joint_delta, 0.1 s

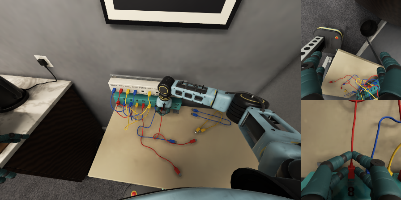R joints 62 34 -80 85 68 -82 -24, 500 -152 861, 1 0 -100, 26 97 0, 0, tips 19 -3 131, 19 7 132, -19 14 130, -19 -12 130. L joints 74 114 -80 120 109 -79 -167, 303 440 1021, 5 -26 -96, 99 16 1, 112, tips 19 66 131, 19 -66 131, -19 -66 131, -19 66 131. Torso joints 752. Base. Camera 127 -11 1447, 63 -11 -77, -17 -99 0

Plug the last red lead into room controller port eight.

R504490503470503503481500t500527481i500460468m500464475r500536476 L500498500499500500501500i500500500m500500500r500500500 B500500500
